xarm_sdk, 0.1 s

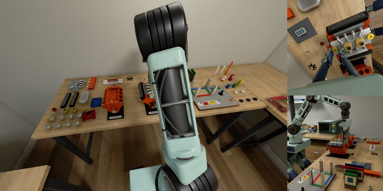R 569 -8 959, -1 1 -100, -99 10 1, 19. Base. Camera 0 123 1393, 70 -11 -71, -15 -99 0
arm.set_servo_cartesian([569.0, -7.8, 959.2, 179.4, 0.5, -95.8])
arm.set_gripper_position(120)
base.move(0.0, 0.0, 0.0)

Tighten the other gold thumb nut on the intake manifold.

arm.set_servo_cartesian([570.5, -11.1, 958.2, 179.6, -0.5, -124.8])
arm.set_gripper_position(72)
base.move(-0.1, 0.1, 0.0)
